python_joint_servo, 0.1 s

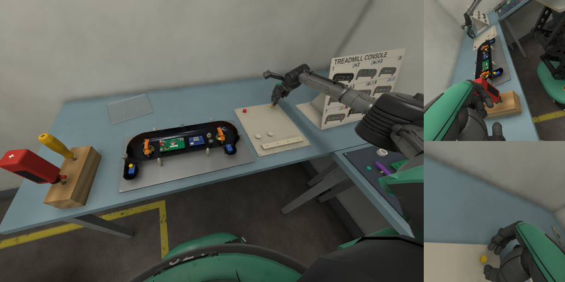R joints 72 51 -76 51 58 -47 41, 646 -499 43, 0 0 -100, 86 -50 -1, 24, tips 15 27 124, 24 66 125, 7 66 125, -10 40 66, -21 39 60. L joints 43 108 -46 98 141 -78 -87, 342 460 223, -1 0 -100, -26 97 0, 16, tips 17 -25 107, 17 -68 108, 6 -43 74, -10 -41 66, -21 -39 59. Torso joints 274. Base. Head -15 47. Camera 116 -20 516, 59 -18 -79, -25 -97 2
right.servo_j([1.262, 0.888, -1.334, 0.895, 1.009, -0.822, 0.722])
right.gripper.move(0.024)
right.move_thumb(0.015, 0.027, 0.124)
right.move_index(0.024, 0.066, 0.125)
right.move_middle(0.007, 0.066, 0.125)
right.move_ring(-0.010, 0.040, 0.066)
right.move_little(-0.021, 0.039, 0.060)
left.servo_j([0.745, 1.892, -0.794, 1.706, 2.463, -1.362, -1.525])
left.gripper.move(0.016)
left.move_thumb(0.017, -0.025, 0.107)
left.move_index(0.017, -0.068, 0.108)
left.move_middle(0.006, -0.043, 0.074)
left.move_ring(-0.010, -0.041, 0.066)
left.move_little(-0.021, -0.039, 0.059)
torso.move(0.274)
base.move(0.000, 0.000, 0.000)
head.move(-0.258, 0.815)

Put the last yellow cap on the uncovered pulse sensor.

right.servo_j([1.257, 0.877, -1.334, 0.877, 1.010, -0.812, 0.716])
right.move_index(0.023, 0.066, 0.126)
right.move_ring(-0.010, 0.040, 0.065)
left.gripper.move(0.015)
